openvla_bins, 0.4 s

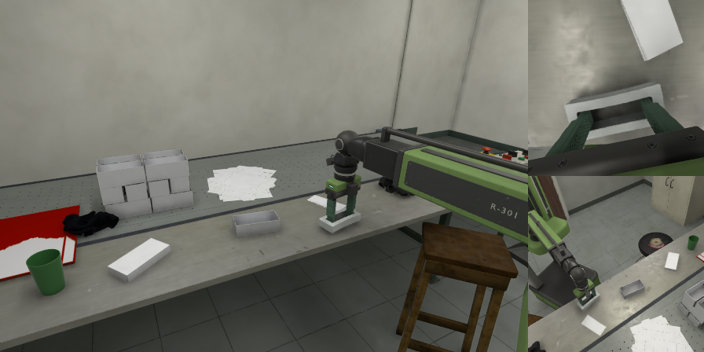R 248 138 1046, 0 92 39, 82 -23 53, 78. Camera 560, 0 -92 -39

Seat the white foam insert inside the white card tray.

128 98 115 128 128 128 182
